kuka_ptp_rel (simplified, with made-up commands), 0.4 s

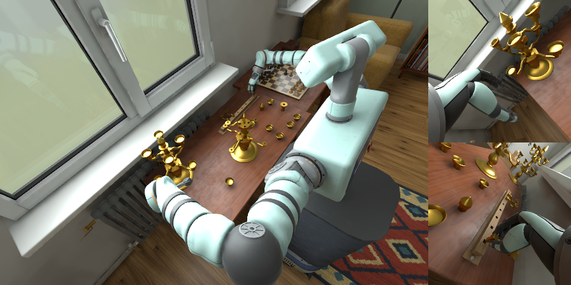R joints 68 60 -64 48 -80 89 61, 589 -359 67, -1 -1 -100, 9 100 -1, 7, tips 13 28 104, 19 48 105, 5 47 106. L joints 43 134 -54 121 123 -29 15, 414 475 254, -1 -1 -100, -100 0 1, 70, tips 12 2 105, 20 -80 105, 5 -80 105. Torso joints 199. Base. Camera 37 536 909, 46 -41 -79, -76 -64 -11

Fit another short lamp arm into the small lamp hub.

R: PTP_REL {A1 -0.60, A2 3.95, A3 0.24, A4 8.63, A5 -0.12, A6 -0.16, A7 1.85}
R: GRIP(0.0)
L: PTP_REL {A1 0.06, A2 0.08, A3 -0.08, A4 0.07, A5 0.04, A6 0.05, A7 -0.06}
L: GRIP(70.6)
